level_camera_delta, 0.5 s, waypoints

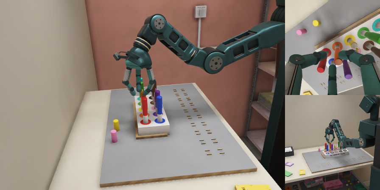R -31 330 773, -5 100 -3, 83 6 55, 31, tips 0 -24 152, 21 12 152, -20 12 152. Camera 498, -2 41 91, 100 6 0

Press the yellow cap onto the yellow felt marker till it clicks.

R416561480491507525501t500500500i500500500m500500500
